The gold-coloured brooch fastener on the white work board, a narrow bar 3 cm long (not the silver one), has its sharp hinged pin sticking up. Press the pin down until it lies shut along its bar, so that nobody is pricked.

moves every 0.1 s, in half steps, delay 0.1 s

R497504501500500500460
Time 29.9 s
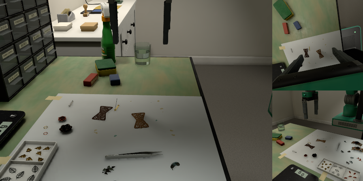C525 R500540412500600500599500490110e582459380

R493504500500492500460
R488510500502480501460
R482516499501470503460
R478522499501466503460
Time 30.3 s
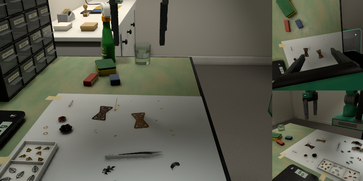C525 R499542411499600500600501502090e582460380

R474526501502462504460
R472530500502462504460
R472530500502462504460
R472530500502462504460
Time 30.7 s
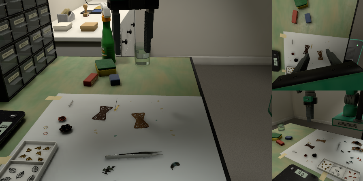C525 R494547411496600501595503530054e578462381

R475534499504462505460
R478534499504464505460
R478534499505464503464
R477536500503462502500
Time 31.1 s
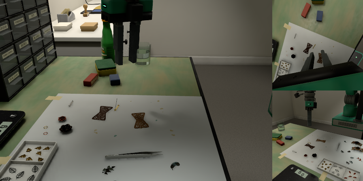C525 R490554411493600503584504554018e576464381

R479536500503462502500
R479536500504462505500
R482536499504462505500
R484538500505464503500
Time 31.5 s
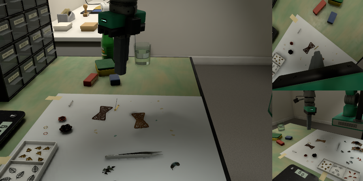C525 R487560410490599503568504574000e574466381

R484536500505464503500
R484532500507462504500
R487528502505464503500
R490524501506468501500
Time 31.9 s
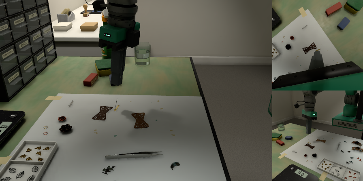C525 R484568410487599504542502591000e572469381

R493520500506474501500
R496514500503480502500
R495508501502488501500
hold
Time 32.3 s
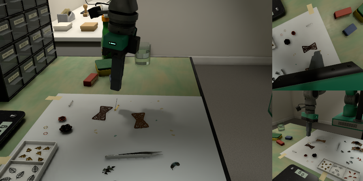C525 R483570410485599505528500596000e571469381

hold
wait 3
R495504501
R492506502
hold
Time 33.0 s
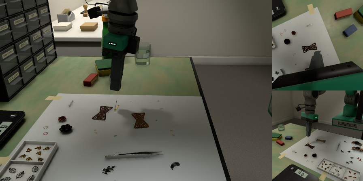C525 R483570410485599505528500596000e571470381

hold
hold
R497508501
R498514499
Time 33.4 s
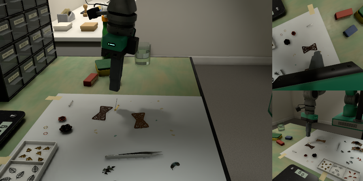C525 R483571410485599505528500596000e571470381

R500520500
R498522499
R497522501
R497520501
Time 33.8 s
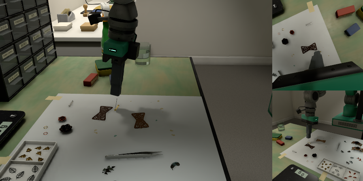C525 R483575410486599505528500596000e570471382

R499520506
R499522509
R498522511
R498520511
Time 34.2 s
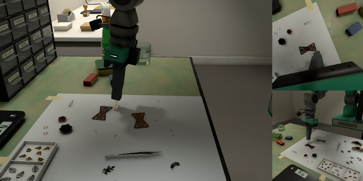C525 R484579411486599505528500596000e569472382

R499518509500502500500
R499518506
R498520503
R496518502
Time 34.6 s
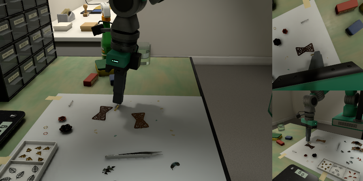C525 R484582412486599505529500596000e568474383

R496512502
hold
hold
R497490501
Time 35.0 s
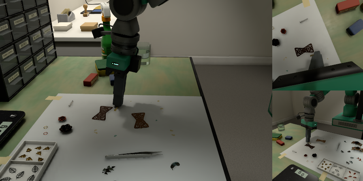C525 R484583413485599505529500596000e568474383

R497470501500500500540
R501442498500500500540
R509422496500500500540
R517412494500500500540
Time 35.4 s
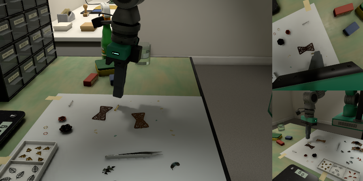C525 R485572412485599505529500596000e573469382

R524416491499500497540
R524428491499500497540
R520442493501500498540
R515464495501500498540
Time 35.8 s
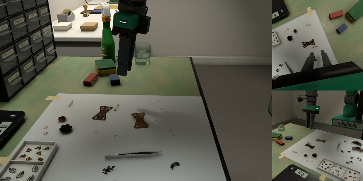C525 R491556410485599505529499596036e581461379

R509480496498500499540
R503494499498500499540
R499500502498500499540
R496504500501500498540
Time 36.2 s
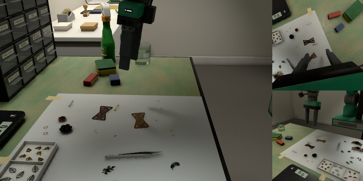C525 R492553410485599505529500596072e583460379

R496502500501500498538
R497502501
hold
hold
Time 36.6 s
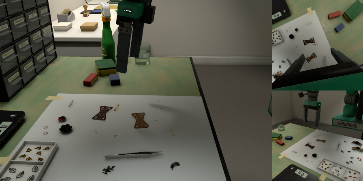C525 R492553410486599505529499596108e582460378

hold
hold
hold
hold
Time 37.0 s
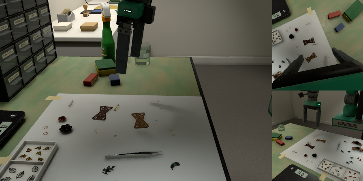C525 R492553410486599505529499596110e582460378

hold
hold
hold
hold
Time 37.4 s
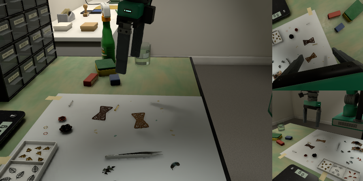C525 R492553410486599505529499596110e582460378

done
